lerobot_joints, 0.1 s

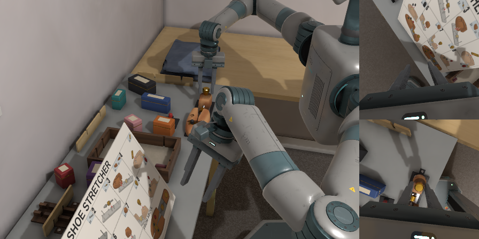R joints 95 78 -102 133 -94 84 149, 411 -397 76, 0 0 -100, -100 7 0, 39. L joints 86 62 -71 135 82 -99 121, 502 312 191, 30 5 -95, 75 -63 20, 60. Torso joints 672. Base. Camera 582 1069 905, -4 -83 -55, -100 3 2
{"right_j1.pos": 95.1, "right_j2.pos": 78.2, "right_j3.pos": -101.8, "right_j4.pos": 133.2, "right_j5.pos": -94.1, "right_j6.pos": 84.2, "right_j7.pos": 148.9, "right_grip.pos": 30, "left_j1.pos": 86.2, "left_j2.pos": 62.3, "left_j3.pos": -71.3, "left_j4.pos": 134.7, "left_j5.pos": 82.0, "left_j6.pos": -99.3, "left_j7.pos": 121.0, "left_grip.pos": 47, "t1.pos": 672.4, "forward.pos": 0.0, "left.pos": 0.0, "turn_left.pos": 0.0}

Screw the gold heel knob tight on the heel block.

{"right_j1.pos": 95.1, "right_j2.pos": 78.2, "right_j3.pos": -101.8, "right_j4.pos": 133.2, "right_j5.pos": -94.0, "right_j6.pos": 84.2, "right_j7.pos": 143.8, "right_grip.pos": 34, "left_j1.pos": 86.2, "left_j2.pos": 62.3, "left_j3.pos": -71.3, "left_j4.pos": 134.7, "left_j5.pos": 82.0, "left_j6.pos": -99.3, "left_j7.pos": 121.0, "left_grip.pos": 47, "t1.pos": 672.4, "forward.pos": 0.0, "left.pos": 0.0, "turn_left.pos": 0.0}
